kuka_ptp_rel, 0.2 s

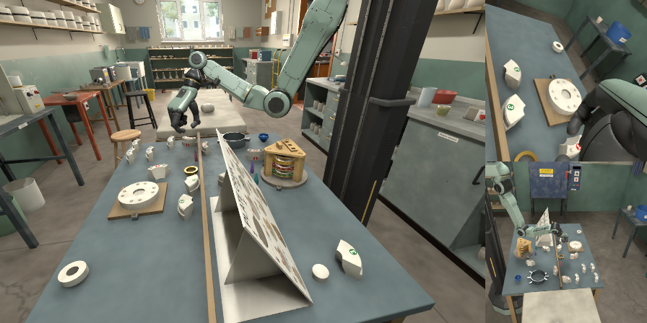R joints 31 16 102 33 -104 -60, 553 -156 193, -5 -4 -100, 76 65 -6, 18, tips 23 31 128, 23 82 131, 8 52 89, -13 49 80. Torso joints 768. Base. Camera 519 692 501, -19 -86 -48, -98 22 -1

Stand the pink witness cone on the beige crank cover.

PTP_REL {A1 -0.01, A2 0.02, A3 -0.05, A4 -0.01, A5 0.02, A6 0.00}
GRIP(18.1)
SET_base({forward 15.6, left 0.0, turn_left 0.01})
